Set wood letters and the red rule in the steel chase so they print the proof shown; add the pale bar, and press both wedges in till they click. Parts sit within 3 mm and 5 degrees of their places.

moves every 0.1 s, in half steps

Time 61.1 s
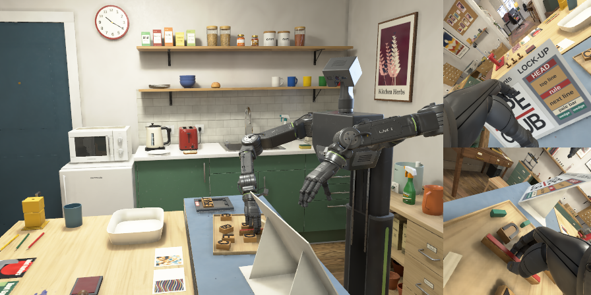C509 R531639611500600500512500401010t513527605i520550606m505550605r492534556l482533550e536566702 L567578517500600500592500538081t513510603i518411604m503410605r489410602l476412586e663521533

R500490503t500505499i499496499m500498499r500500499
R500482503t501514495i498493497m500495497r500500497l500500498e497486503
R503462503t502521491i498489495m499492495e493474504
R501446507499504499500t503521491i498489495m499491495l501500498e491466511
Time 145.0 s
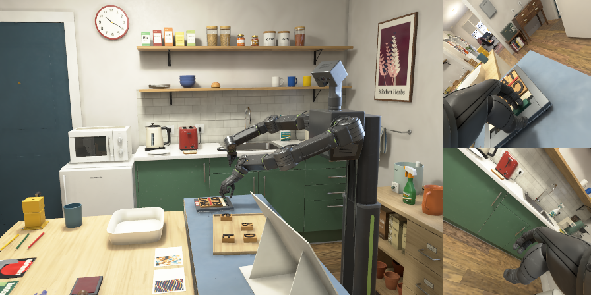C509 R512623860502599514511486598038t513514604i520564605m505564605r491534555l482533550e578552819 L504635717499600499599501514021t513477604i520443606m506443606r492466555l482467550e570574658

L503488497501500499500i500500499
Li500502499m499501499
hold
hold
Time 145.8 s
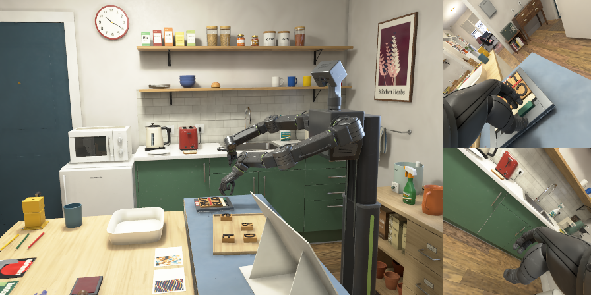C509 R512622860502599514511486598038t513514604i520564605m505564605r491534555l482533550e579552819 L505630716500600500599500514024t512479605i520443605m505442605r492466555l482467550e569572655

L542466402500514500500e505486376
L552472375500516500500e519484349
L561480358500518500500e534482337
L565484351500520497500
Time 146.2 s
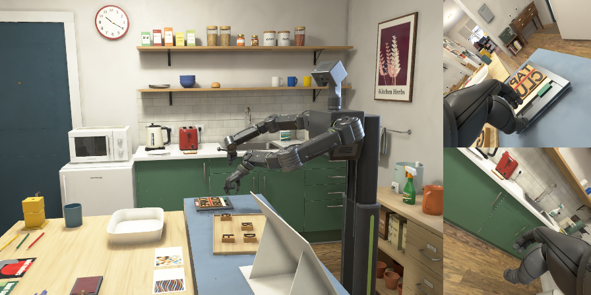C509 R512622860502599514511486598038t513514604i520564605m505564605r491534555l482533550e579552819 L512625699499600500600501506024t512479604i520442605m505442605r492466555l482467550e571570633

L565486351500520497500
L565488351500520497500
L564492350499520499500e589472362
L564494350499520499500e597462370
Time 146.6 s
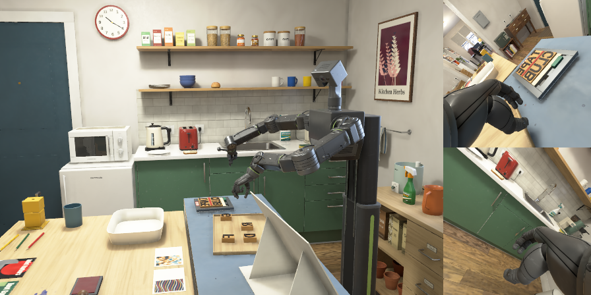C509 R512622860502599514511486598038t513514604i520564605m505564605r491534555l482533550e579552819 L522623675499600500600501495024t512479604i520442605m505442605r492466555l482467550e583567608

L565498349499520499500
L564500350501520499500
L564504350501520499500
L565506351501520499500
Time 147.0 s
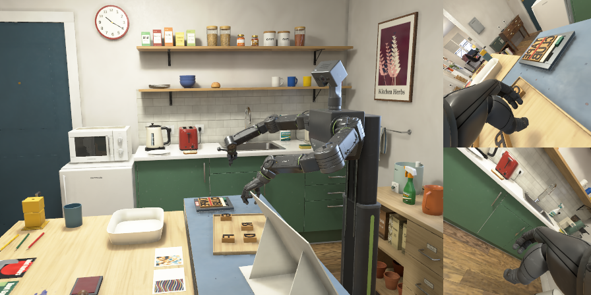C509 R512622860502599514511486598038t513514604i520564605m505564605r491534555l482533550e578552819 L531623651499600500599501483024t513479604i520442605m505442605r492466555l482467550e602561590

L567510350500520497500
L565512351499520499500
L564514350500518500500
L562516351500518500500
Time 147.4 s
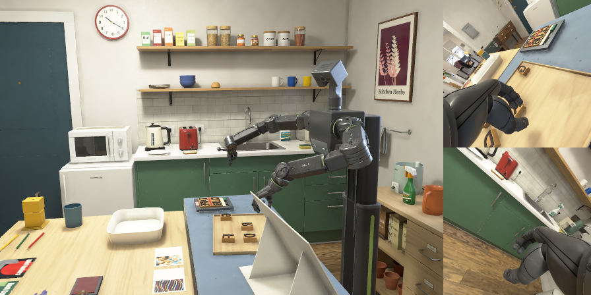C509 R512622860502599514511486598038t513514604i520564605m505564605r491534555l482533550e578552819 L542625627500600500596500472024t513479604i520442605m505442605r492466555l482467550e622555580

L562518351500518500500
L561518356500518500500
L554518371500516500500
L545514393500514500500
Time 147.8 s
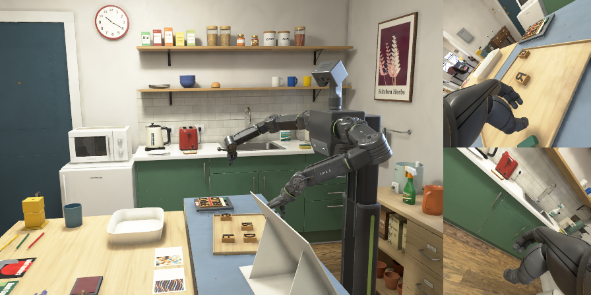C509 R512622860502599514511486598038t513514604i520564605m505564605r491534555l482533550e578552819 L552628604500600500593500463024t513479604i520442605m505442605r492466555l482467550e636550577

L530508430
hold
hold
L504500499500502500500
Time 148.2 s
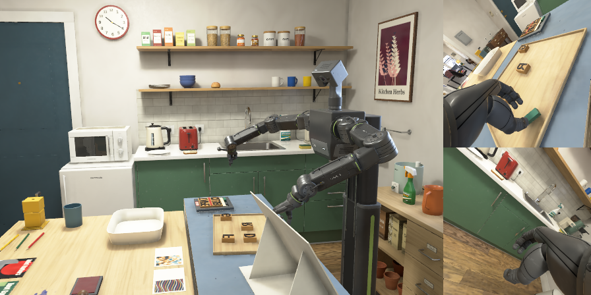C509 R512622860502599514511486598038t513514604i520564605m505564605r491534555l482533550e578552819 L555629595500600500591500459024t513479604i520442605m505442605r492466555l482467550e640549577

hold
hold
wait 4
L501500501
hold
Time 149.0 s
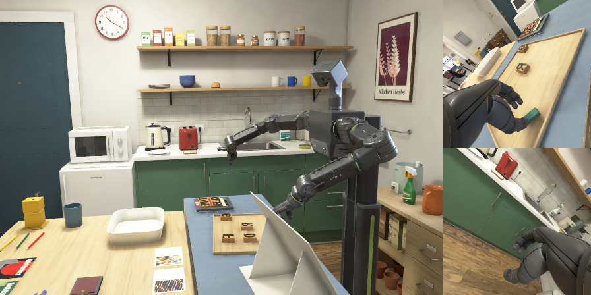C509 R512622860502599514511486598038t513514604i520564605m505564605r491534555l482533550e578552819 L555630595500600500591500459024t513479604i520442605m505442605r492466555l482467550e640549577

hold
L503522500500498500500
L503542500
L503552500
L503546500
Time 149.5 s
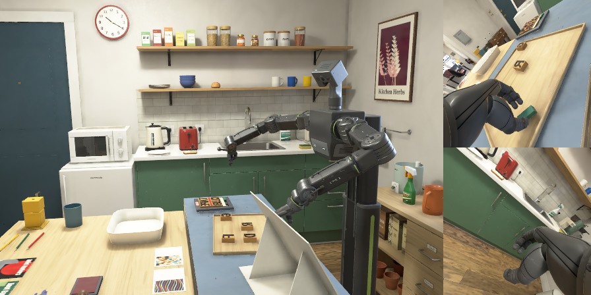C509 R512622860502599514511486598038t513514604i520564605m505564605r491534555l482533550e578552819 L555635596500600501591500459024t513479604i520442605m505442605r492466555l482467550e638551577

L501530499
hold
hold
L503500500
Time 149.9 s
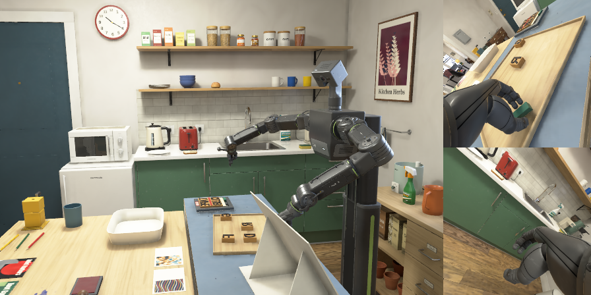C509 R512622860502599514511486598038t513514604i520564605m505564605r491534555l482533550e578552819 L555639595500600500591500459024t513479604i520442605m505442605r492466555l482467550e636552577

hold
hold
Lt500495500i500505500m500505500
L501502501
Lt500495500i500505500m500505500
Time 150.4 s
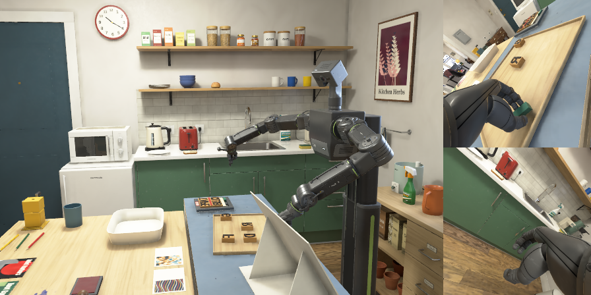C509 R512622860502599514511486598038t513514604i520564605m505564605r491534555l482533550e578552819 L555639596500600500591500459016t513475604i520446605m505446605r492466555l482467550e636552577

Lt500496500i500506500m500505500
L501498499t500496500i500505500m500505500
Lt500496500i500504500
L501490499t501492497i499503498m500503498l500500499
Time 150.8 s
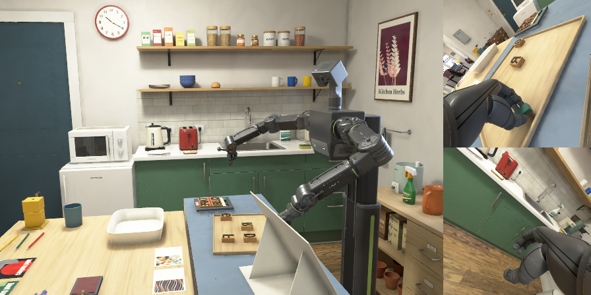C509 R512622860502599514511486598038t513514604i520564605m505564605r491534555l482533550e578552819 L555639595500600500591500459011t513474605i520450606m505450606r492466555l482467550e636552578

L503482500t502484494i498507497m500506496r500500497l500500498
L503462500t502477490i498510495m499509494
L500446506500498500500t502479491m499509495l500500498
L490442527500496500500t502480492i498511496m499510496r500500498l501500498
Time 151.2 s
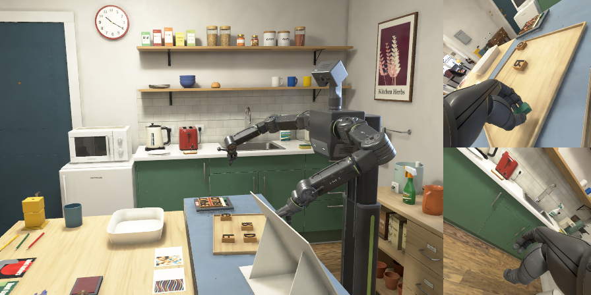C509 R512622860502599514511486598038t513514604i520564605m505564605r491534555l482533550e578552819 L555633596500600500592500460008t513471604i520450605m505450604r492466553l482467548e638551577

L475448555501490499500r500500498
L457460588503486497500r500500498l501500498e458500502
L441468615504482499500e433506506
L434476630506480500500r500500498l500500498e412512512
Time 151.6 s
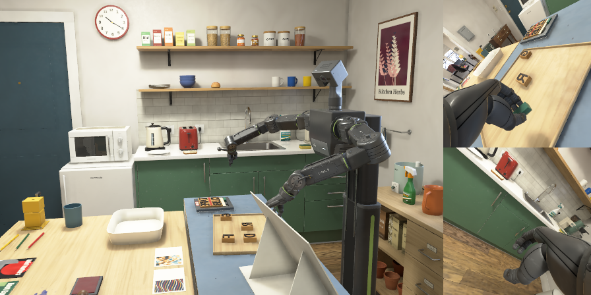C509 R512622860502599514511486598038t513514604i520564605m505564605r491534555l482533550e578552819 L548627610501600502594499467009t513471604i519450605m505450605r492466551l483467546e634550577

L432480637506478500500
L434484639506478500500
L434486639506478500500r500499498l500499499
L434490639508478500500
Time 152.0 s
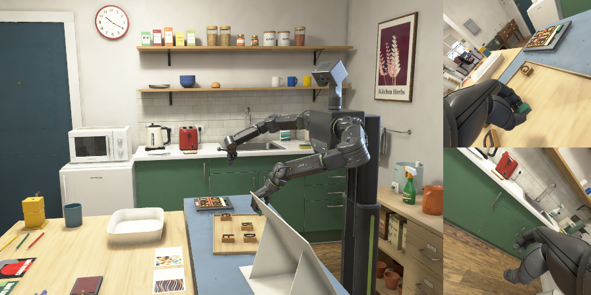C509 R512622860502599514511486598038t513514604i520564605m505564605r491534555l482533550e578552819 L537624632502600505598499478009t513471604i519450605m505450605r492466548l482466544e618554581

L432492637508478500500
L432498637507478502500e383540571
L434502639507478502500t502480492r500499499l500499499e384536581
L434504639507478502500
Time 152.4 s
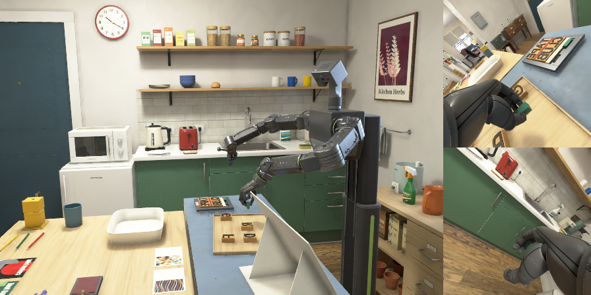C509 R512622860502599514511486598038t513514604i520564605m505564605r491534555l482533550e578552819 L525624655501600509600500490009t513471604i519450605m505450605r492465547l482465543e599561591

L434508639507478502500
L435512637506478500500
L435516637506478500500
L435518637507478502500e421534634
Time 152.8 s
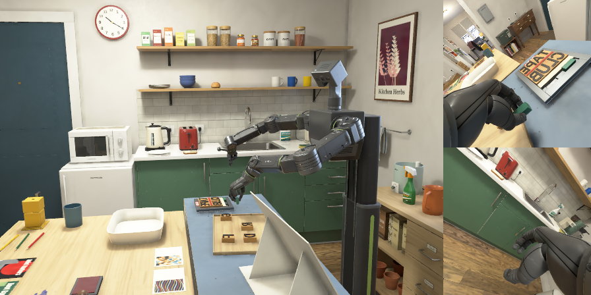C509 R512622860502599514511486598038t513514604i520564605m505564605r491534555l482533550e578552819 L514626677501599512600499503009t513471604i519450605m505450605r492464547l482465543e583567609

L437520633506478503500e432530640
L444518621506480503500e446522632
L456516598504484501500
L472510563
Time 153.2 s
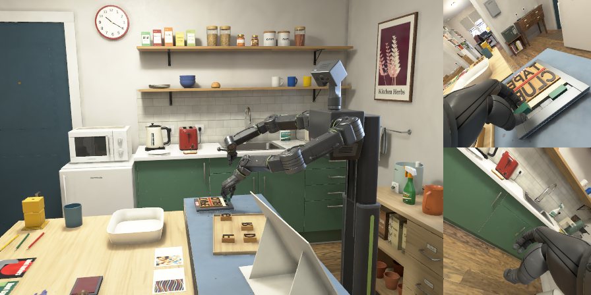C509 R512622860502599514511486598038t513514604i520564605m505564605r491534555l482533550e578552819 L504629697499599515599499513009t513471604i519450605m505450605r492464547l482465543e573571630

hold
Lt501480492
hold
hold
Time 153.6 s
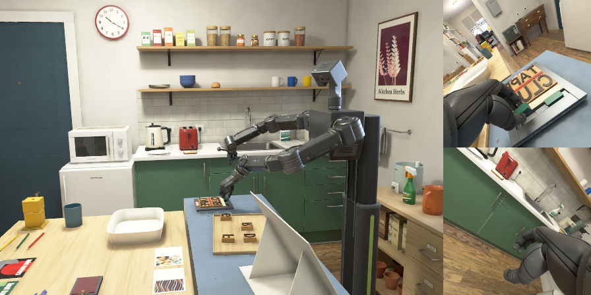C509 R512622860502599514511486598038t513514604i520564605m505564605r491534555l482533550e579552819 L503630699498599515599500514008t512471604i519450605m505450605r492464547l482465543e572572635

hold
hold
hold
L501498496
hold
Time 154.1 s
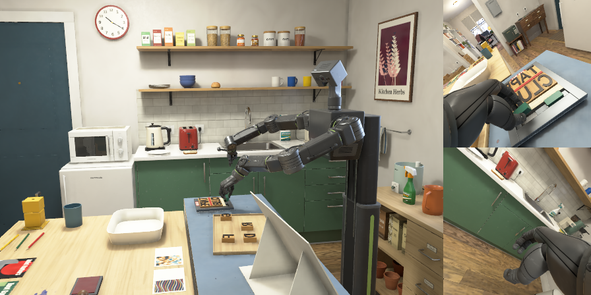C509 R512622860502599514511486598038t513514604i520564605m505564605r491534555l482533550e578552819 L503630699498599515599500514008t512471604i519450605m505450605r492464547l482465543e572572635

hold
hold
L503516500501502501500
L503530500
L503536500500504503500
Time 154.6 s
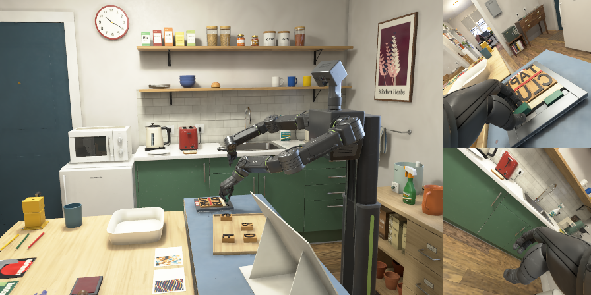C509 R512622860502599514511486598038t513514604i520564605m505564605r491534555l482533550e578552819 L503632699498599516599500514008t512471604i519450605m505450605r492464547l482465543e572573635

L503528497500502503500
L503516494
L504506490
L504502490
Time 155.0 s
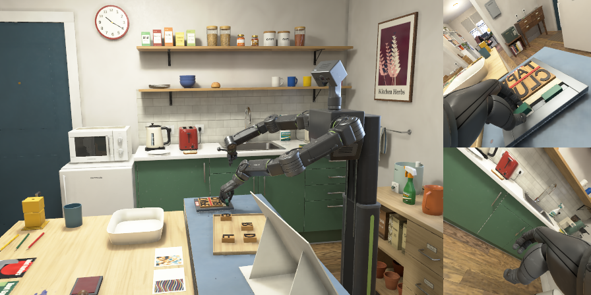C509 R512622860502599514511486598038t513514604i520564605m505564605r491534555l482533550e578552819 L503636699497599516599501513008t512471604i519450605m505450605r492464547l482465543e573575635

L503500494496500499500
L503500500489500497500
L501500504483500497500
L501502507477500497500
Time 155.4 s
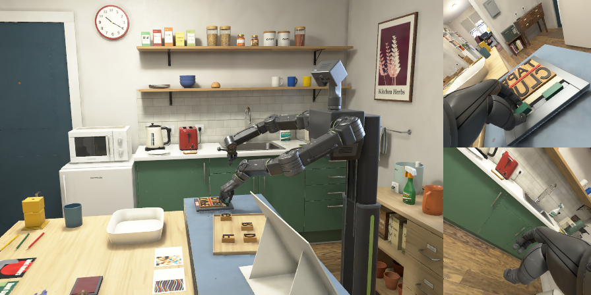C509 R512622860502599514511486598038t513514604i520564605m505564605r491534555l482533550e578552819 L503636698498599511599500513008t512471604i519450605m505450605r492464547l482465543e572575637

L501500507477500497500
L503498506482500498500
L503498503
hold
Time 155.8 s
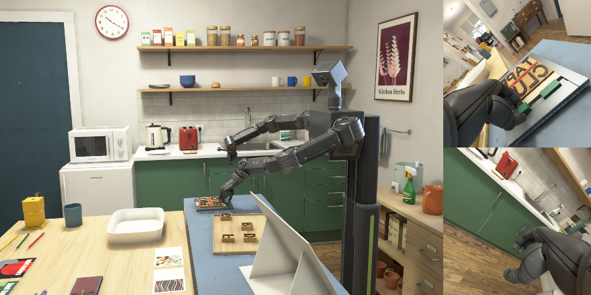C509 R512622860502599514511486598038t513514604i520564605m505564605r491534555l482533550e578552819 L503636699500600501599500513008t512471604i519450605m505450605r492464547l482465543e571574642

hold
hold
Lt500490497i500506498m500505498
Lt501500500i500501500m500501500
